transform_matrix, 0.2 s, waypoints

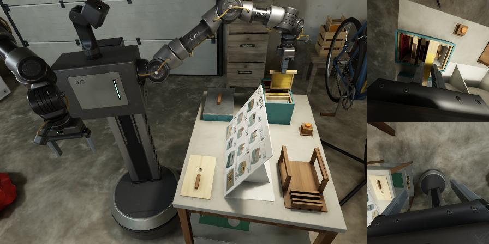R 457 -10 310, 0 0 -100, 0 -100 0, 110. L 0 852 263, 0 0 -100, 97 -24 0, 19. Base. Camera 1011 381 846, -77 -3 -64, 4 99 -10
right matrix: 1.000 0.000 -0.001 0.457 0.000 -1.000 0.001 -0.010 -0.001 -0.001 -1.000 0.310; gripper: 0.110
left matrix: 0.236 0.972 0.004 0.000 0.972 -0.236 -0.003 0.852 -0.002 0.004 -1.000 0.263; gripper: 0.019
base: 0.000 0.000 0.000

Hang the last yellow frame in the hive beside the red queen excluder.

right matrix: 1.000 0.000 0.000 0.457 0.000 -1.000 0.000 -0.010 0.000 0.000 -1.000 0.310
left matrix: 0.235 0.972 -0.001 -0.057 0.972 -0.235 -0.001 0.859 -0.002 -0.001 -1.000 0.262; gripper: 0.000
